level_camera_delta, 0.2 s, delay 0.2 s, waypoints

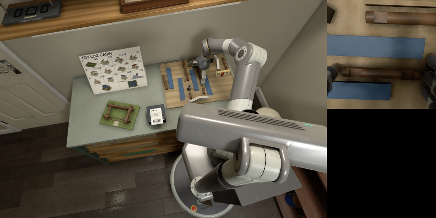R 196 1097 838, -10 99 -2, -13 0 99, 145, tips 0 -86 176, 30 83 178, 0 83 178, -30 83 178. Base. Camera 1137, -7 89 45, 100 7 0

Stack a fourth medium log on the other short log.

R500502499500500500500t500501501i500500500m500500500r500500500 B500500500
